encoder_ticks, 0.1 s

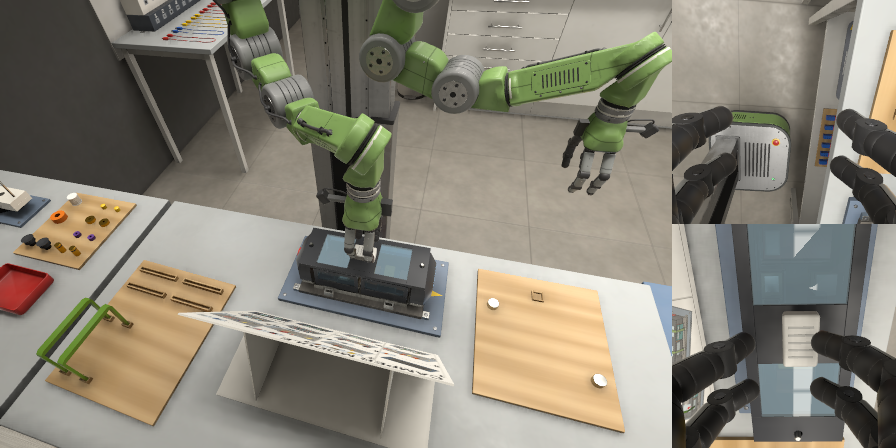R joints -46 11 50 48 127 139 -7, 416 166 167, 1 1 -100, -100 -2 -1, 37, tips 19 -27 147, 18 26 147, -18 27 147, -18 -26 147. L joints 80 -22 84 52 119 150 -139, 141 589 202, 1 0 -100, 100 5 1, 69, tips 18 43 147, 18 -42 146, -18 -42 147, -18 42 146. Torso joints 830. Base. Camera 886 281 776, -63 -23 -74, -28 96 -6
1519,2176,2614,2591,3495,3627,1964,37,19,-27,147,18,26,147,-18,27,147,-18,-26,147,2961,1796,2999,2644,3398,3753,466,69,18,43,147,18,-42,146,-18,-42,147,-18,42,146,830,0,0,2048

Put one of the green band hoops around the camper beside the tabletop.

1521,2182,2609,2588,3498,3624,1964,37,19,-26,146,18,26,146,-18,26,147,-18,-26,147,2957,1799,2997,2642,3396,3752,469,69,18,43,147,18,-43,146,-18,-43,147,-18,43,146,830,35,7,2051
